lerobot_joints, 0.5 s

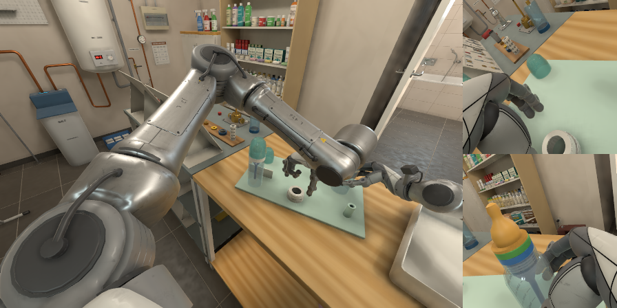R joints 65 39 -63 74 -83 26 -140, 724 62 79, -13 80 -58, 99 17 2, 49, tips 13 18 134, 25 83 135, 7 84 135, -11 80 131. L joints 101 50 -98 122 82 -100 158, 589 170 86, 0 0 -100, -39 -92 0, 81, tips 11 -3 134, 25 -100 135, 7 -100 135, -11 -43 72. Torso joints 625. Base. Camera 123 57 500, 61 54 -58, 66 -75 0
{"right_j1.pos": 65.3, "right_j2.pos": 38.6, "right_j3.pos": -62.7, "right_j4.pos": 74.0, "right_j5.pos": -82.6, "right_j6.pos": 26.2, "right_j7.pos": -139.7, "right_grip.pos": 47, "right_thumb_x.pos": 13.2, "right_thumb_y.pos": 18.0, "right_thumb_z.pos": 134.3, "right_index_x.pos": 25.2, "right_index_y.pos": 82.9, "right_index_z.pos": 135.4, "right_middle_x.pos": 7.0, "right_middle_y.pos": 83.6, "right_middle_z.pos": 135.3, "right_ring_x.pos": -10.8, "right_ring_y.pos": 80.3, "right_ring_z.pos": 131.1, "left_j1.pos": 101.0, "left_j2.pos": 49.7, "left_j3.pos": -98.2, "left_j4.pos": 122.4, "left_j5.pos": 82.4, "left_j6.pos": -100.2, "left_j7.pos": 158.0, "left_grip.pos": 78, "left_thumb_x.pos": 10.7, "left_thumb_y.pos": -2.5, "left_thumb_z.pos": 134.3, "left_index_x.pos": 25.4, "left_index_y.pos": -99.9, "left_index_z.pos": 135.4, "left_middle_x.pos": 6.7, "left_middle_y.pos": -99.7, "left_middle_z.pos": 135.4, "left_ring_x.pos": -11.2, "left_ring_y.pos": -43.3, "left_ring_z.pos": 71.6, "t1.pos": 624.8, "forward.pos": 0.0, "left.pos": 0.0, "turn_left.pos": 0.0}

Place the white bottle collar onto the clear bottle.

{"right_j1.pos": 65.2, "right_j2.pos": 38.5, "right_j3.pos": -62.7, "right_j4.pos": 73.9, "right_j5.pos": -82.6, "right_j6.pos": 26.1, "right_j7.pos": -140.0, "right_grip.pos": 33, "right_thumb_x.pos": 11.2, "right_thumb_y.pos": 34.1, "right_thumb_z.pos": 131.3, "right_index_x.pos": 24.4, "right_index_y.pos": 75.1, "right_index_z.pos": 134.4, "right_middle_x.pos": 6.8, "right_middle_y.pos": 78.6, "right_middle_z.pos": 134.2, "right_ring_x.pos": -10.8, "right_ring_y.pos": 77.3, "right_ring_z.pos": 130.5, "left_j1.pos": 99.5, "left_j2.pos": 49.0, "left_j3.pos": -98.9, "left_j4.pos": 122.1, "left_j5.pos": 80.8, "left_j6.pos": -99.6, "left_j7.pos": 158.6, "left_grip.pos": 67, "left_thumb_x.pos": 11.7, "left_thumb_y.pos": -8.5, "left_thumb_z.pos": 134.3, "left_index_x.pos": 25.4, "left_index_y.pos": -90.5, "left_index_z.pos": 135.4, "left_middle_x.pos": 6.7, "left_middle_y.pos": -91.5, "left_middle_z.pos": 135.4, "left_ring_x.pos": -11.3, "left_ring_y.pos": -43.2, "left_ring_z.pos": 71.3, "t1.pos": 624.6, "forward.pos": 0.0, "left.pos": 0.0, "turn_left.pos": 0.0}
